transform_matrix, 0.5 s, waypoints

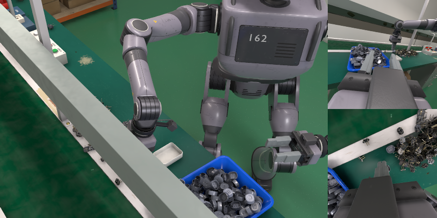R 549 -404 55, -1 -20 -98, -83 -54 12, 0. L 538 -3 125, 33 -93 14, -94 -34 0, 46. Camera 1312 -235 979, -73 -8 -68, -11 99 0
right matrix: 0.551 -0.834 -0.007 0.549 -0.819 -0.539 -0.198 -0.404 0.162 0.115 -0.980 0.055; gripper: 0.000
left matrix: -0.049 -0.941 0.335 0.538 0.134 -0.338 -0.931 -0.003 0.990 -0.001 0.143 0.125; gripper: 0.046

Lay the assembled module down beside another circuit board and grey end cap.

right matrix: 0.553 -0.833 -0.006 0.549 -0.818 -0.541 -0.195 -0.404 0.159 0.113 -0.981 0.033
left matrix: -0.049 -0.941 0.335 0.538 0.134 -0.338 -0.932 -0.003 0.990 -0.001 0.143 0.125
